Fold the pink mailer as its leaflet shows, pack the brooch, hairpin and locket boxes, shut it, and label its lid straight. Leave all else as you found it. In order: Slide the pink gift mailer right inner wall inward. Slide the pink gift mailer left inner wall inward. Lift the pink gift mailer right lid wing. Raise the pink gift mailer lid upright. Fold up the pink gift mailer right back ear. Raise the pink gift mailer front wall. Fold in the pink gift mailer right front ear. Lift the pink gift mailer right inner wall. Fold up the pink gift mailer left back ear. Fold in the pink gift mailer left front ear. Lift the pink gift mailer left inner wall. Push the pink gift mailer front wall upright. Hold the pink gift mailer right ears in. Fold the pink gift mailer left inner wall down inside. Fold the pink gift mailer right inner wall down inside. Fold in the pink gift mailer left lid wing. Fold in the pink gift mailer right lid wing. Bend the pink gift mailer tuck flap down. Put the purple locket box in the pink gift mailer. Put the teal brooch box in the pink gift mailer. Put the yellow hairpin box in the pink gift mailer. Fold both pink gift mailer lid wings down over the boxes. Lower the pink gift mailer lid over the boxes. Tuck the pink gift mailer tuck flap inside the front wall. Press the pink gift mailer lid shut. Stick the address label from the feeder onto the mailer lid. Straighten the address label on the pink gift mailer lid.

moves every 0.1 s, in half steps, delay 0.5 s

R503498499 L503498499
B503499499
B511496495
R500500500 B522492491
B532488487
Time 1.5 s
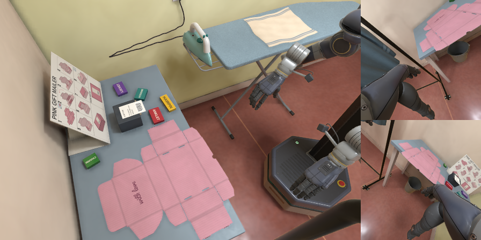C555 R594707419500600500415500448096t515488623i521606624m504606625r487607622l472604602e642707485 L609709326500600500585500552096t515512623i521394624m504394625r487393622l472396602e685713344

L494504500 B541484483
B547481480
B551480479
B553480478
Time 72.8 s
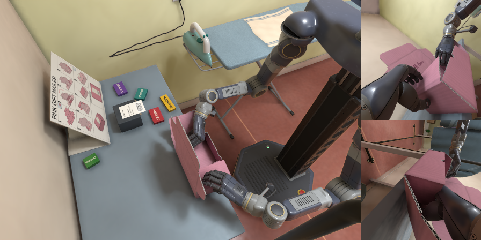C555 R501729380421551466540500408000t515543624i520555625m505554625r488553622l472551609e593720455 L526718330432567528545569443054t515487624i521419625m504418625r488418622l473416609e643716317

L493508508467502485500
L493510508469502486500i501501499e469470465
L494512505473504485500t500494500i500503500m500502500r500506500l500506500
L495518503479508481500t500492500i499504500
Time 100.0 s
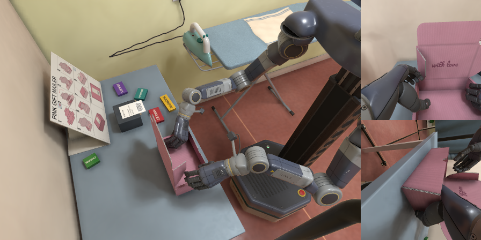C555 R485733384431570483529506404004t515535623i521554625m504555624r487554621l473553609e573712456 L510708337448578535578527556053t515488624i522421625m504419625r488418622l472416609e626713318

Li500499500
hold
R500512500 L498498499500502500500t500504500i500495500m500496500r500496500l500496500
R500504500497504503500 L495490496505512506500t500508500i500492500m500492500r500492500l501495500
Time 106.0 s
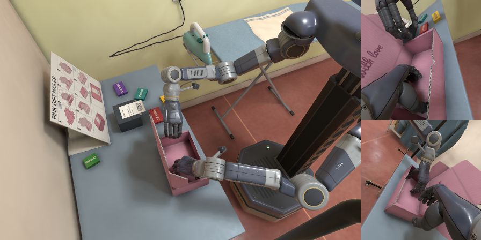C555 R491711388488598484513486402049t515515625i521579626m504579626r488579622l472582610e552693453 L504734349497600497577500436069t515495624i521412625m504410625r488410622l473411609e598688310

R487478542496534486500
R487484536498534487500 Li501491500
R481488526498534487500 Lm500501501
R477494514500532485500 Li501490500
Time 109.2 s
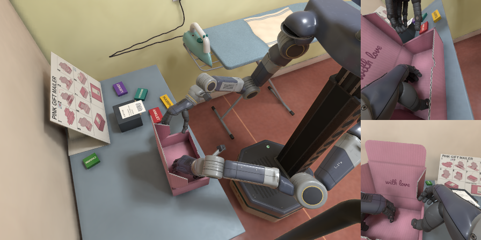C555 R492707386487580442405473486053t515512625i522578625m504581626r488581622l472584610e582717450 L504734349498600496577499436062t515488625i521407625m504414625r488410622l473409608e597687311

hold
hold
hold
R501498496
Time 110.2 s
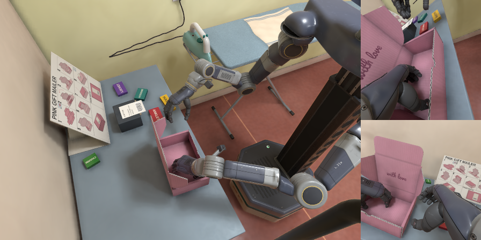C555 R495704397493587451407476472054t515512625i521581625m504581626r488581622l472584610e578715455 L504734349498600496577499436063t515488625i521408625m504414625r488410622l473409608e597687310

R507400477511508518500t500504500i500495500m500494500r500495500e437458493
R499406464514508517500t500503500m500495500r500495500l500496500
R491414449514508517500t499501500i500496500m500495500
R484422438511508518500t500510498i500495499m500498499l500497500
R477428432511506518500t502524493i500488497m500494498
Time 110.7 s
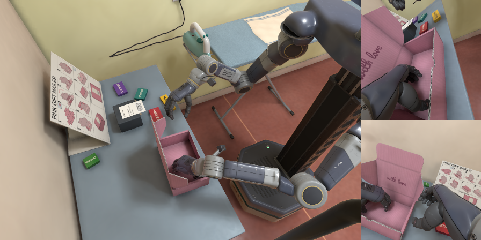C555 R496694395487588454408473473045t515517625i521576625m504576626r488576622l472579610e573712455 L504734349498600496577500436064t515490625i521408625m504414625r488410622l473409608e597688310

R467436431514506515500t500502500i500499500m500499500
R455448431518506510500t501506499i500495500m500496500
R437472434523506499500t499487504i500506502m500502501
R426498441527506494500e466418449
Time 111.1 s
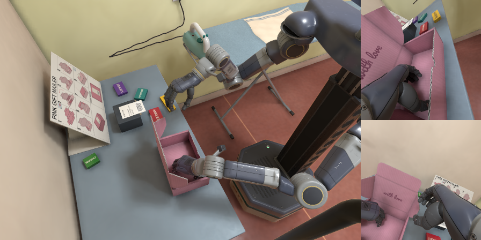C555 R495673388473589464411463476034t515522624i521571625m504571625r488571622l472574610e558701451 L504734349498600496577500436065t515491625i521408625m504414625r488410622l473409608e597688310

R450524465519504493500
R480542490506500495500
R494550500501500496500
R496546501501500496500t500499500
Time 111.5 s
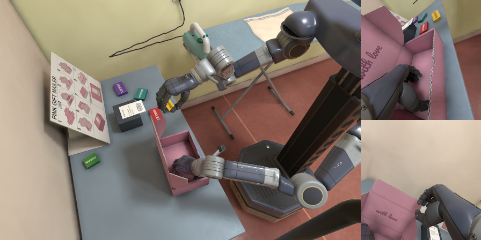C555 R487659373462589476414456475018t516534622i521565624m504568625r488570622l472572610e546685440 L504734349498600496577500436065t515491625i521408625m504414625r488410622l473409608e597688310

R498528499
hold
R501502498
Rt500505500i500495500m500496500r500496500l500496500
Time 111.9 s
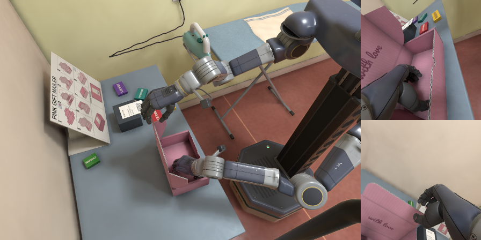C555 R477663366466593489411464472029t515525625i521569626m504569625r488570622l472572610e542676433 L504734349498600496577500436065t515491625i521407625m504413625r488410622l473409608e597688310

Rt500506500i500494500r500495500l500495500
R500500500t500506500i500494500m500495500r500495500l500495500
Rt500505500i500494500m500495500r500495500l500494499
Rt500505500i500494500m500495500r500495500l500494499
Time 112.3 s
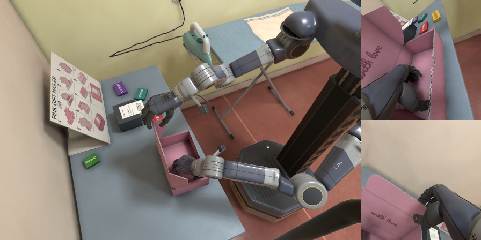C555 R476669366467594490410466472030t515525625i521569626m504569625r488570622l472572610e543679434 L504734349498600496577500436065t515491625i521407625m504413625r488410622l473409608e597688310

Rt500505500i500494500m500495500r500495500l500494500
Rt500505500i500494500m500495500r500495500l500496500
Rt500505500i500493500m500495500r500495500l500495500
Rt500505500i500494499m500495500r500495500l500495500
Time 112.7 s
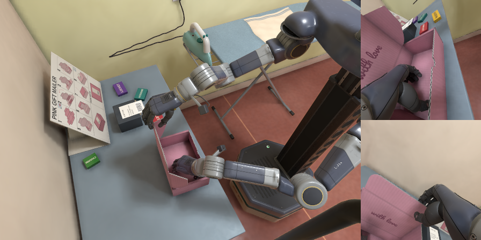C555 R476669366467594490410466472018t515531625i521563626m504565625r488565622l472567610e543679434 L504734349498600496577500436065t515491625i521407625m504413625r488410622l473409608e597688310

Rt500505500m500495500r500495500l500495500
Rt500501499m500495500r500495500l500496500
Rt501510497i500494498m500499499r500498499l500494500
Rt502524490i499487495m500497497r500496498
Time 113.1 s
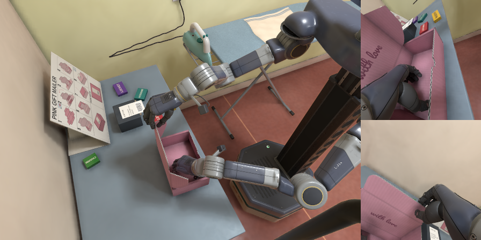C555 R476669366467594490410466472004t515537625i521555626m504557625r488558622l472559609e543679434 L504734349498600496577500436065t515491625i521407625m504413625r488410622l473409608e597688310

Rt504536482i498481491m500494495r501495498
Rt505537480i498479490m500492495r501495498
Rr501494497
Rm501492496
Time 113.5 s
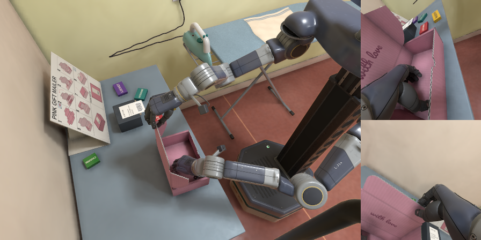C555 R476669366467594490410466472001t515537625i521553626m504553626r487554622l472554609e543679434 L504734349498600496577500436065t515491625i521407625m504413625r488410622l473409608e597688310

Rt505535481l501499500
hold
hold
hold
hold
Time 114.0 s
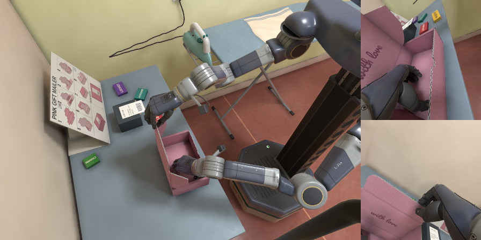C555 R476669366467594490410466471000t515540624i520552626m504554624r487554622l472551609e543679434 L504734349498600496577500436065t515491625i521407625m504413625r488410622l473409608e597688310

R502500501499500502500
R508502502495500515500
R515504505492502527500
R521506507488502532500
R521508507487500534500
R521512507490500532500
R521516507490502532500
R521518507490502532500l502498499e550556528
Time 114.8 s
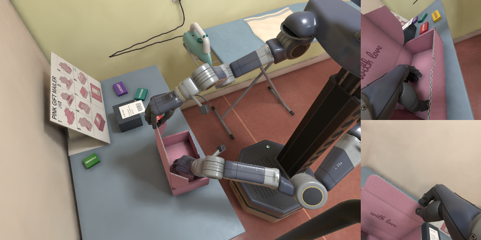C555 R477669366460591488413458472000t515540624i520552626m505554624r487554622l472550610e546684437 L504734349498600496577500436065t515491625i521407625m504413625r488410622l473409608e597688310

R519522506490502532500e554554528
R519528506489500534500l503497499
R517534505487500534500
R515540505488502532500
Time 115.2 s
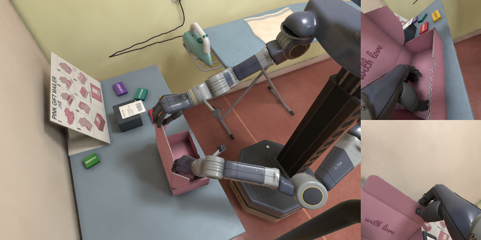C555 R481670367442579481425439476000t515540624i520553626m505554625r487554622l472551610e552694442 L504734349498600496577500436065t515491625i521407625m504413625r488410622l473409608e597688310

R513548504490502531500
R509554505490502531500t504534482i499478489m500492496e565534512
R504560501488500530500e543518518
R494566498489500528500e523508514
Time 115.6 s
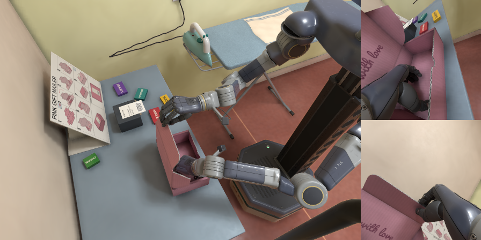C555 R486672369422557475446418483000t515541624i520553626m505554625r487555622l471550610e568709448 L504734349498600496577499436065t515490625i521407625m504413625r488410622l473409608e597687310

R489566496493500523500e505502506
R492530498499498504500e505504497
R498494499504500480500r501497499l499501500e512506487
R498478499507500471500
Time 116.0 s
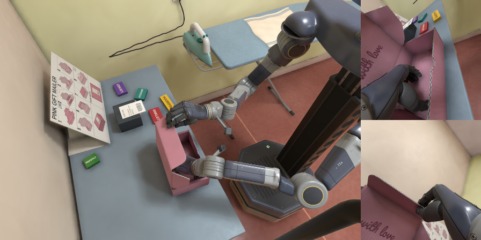C555 R489678370411536473466407489000t515541624i520553626m505554624r487554621l472548609e580716450 L504734349497600496577499436065t514490625i521407625m504413625r488410622l473409608e597687311

R496472499510500469500
R494470498510500469500
R492472498508500473500t503527488i499483493m500495498r500497499l501500500
R497484497505500485500t501509497i500494498m500498499r500499500
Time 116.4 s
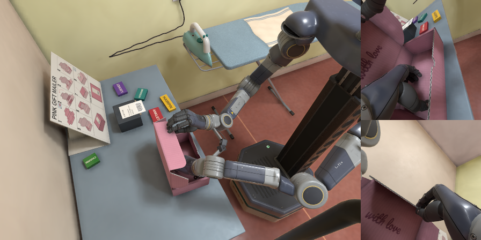C555 R489685370406519471482402494000t515541624i520553626m504554624r488552621l474548609e583717451 L504734349498600496577499436065t514490625i521407625m504413625r488410622l473409608e597687311

R501496498502498494500t500499500i498501500m500501500r500501500l500501500
R501500496t499498500i496503500m500503500r500502500l499502500
Rt499497500i498504500m500504500r500504500l501501499
Rt500497500i499504500m500504500r500504500l500503500
